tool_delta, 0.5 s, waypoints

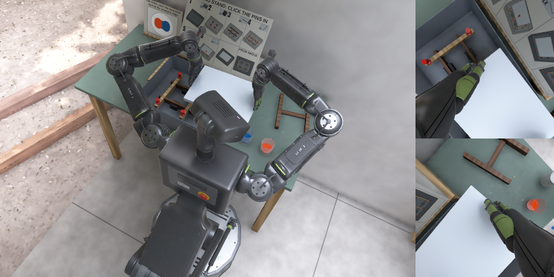R 209 1002 915, -67 64 38, 65 75 -13, 30, tips 55 104 74, 27 144 96, 4 153 103, -18 144 98, -40 123 85. L 67 999 980, 74 63 -22, 53 -75 -39, 29, tips 56 -103 74, 27 -143 97, 5 -153 103, -18 -144 98, -40 -123 85. Base. Camera 2002, 5 84 55, 100 -6 0

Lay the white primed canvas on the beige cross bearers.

R483424583503504504485t502500500i500487512m500500501r501495504l500501499 L486439423496495504485t500500500i500512511m500502502r500506506l500500500 B500499500
